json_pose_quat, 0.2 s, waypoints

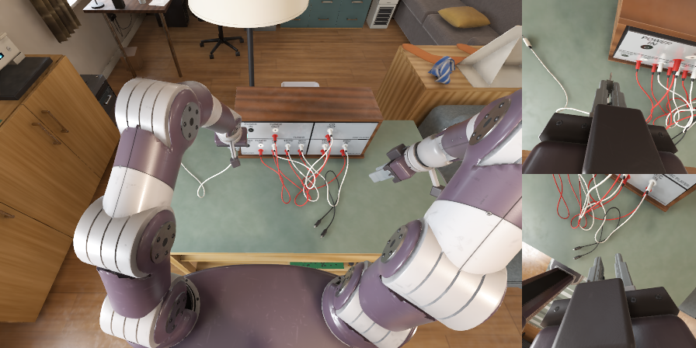R 416 -340 229, 28 24 -93, 64 -77 -1, 24. L 571 89 172, 42 1 -91, 0 -100 -1, 11. Base. Head 0 55. Camera 40 -1 788, 56 0 -83, 0 -100 0
{"right": {"position": [0.416, -0.340, 0.229], "rotation": [0.068, -0.923, -0.333, -0.179], "gripper": 0.024}, "left": {"position": [0.571, 0.089, 0.172], "rotation": [0.004, -0.977, -0.001, -0.214], "gripper": 0.011}, "base": [0.000, 0.000, 0.000], "head": [-0.001, 0.961]}

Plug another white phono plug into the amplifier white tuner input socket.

{"left": {"position": [0.565, 0.037, 0.139], "rotation": [0.003, -0.977, -0.001, -0.213], "gripper": 0.000}}
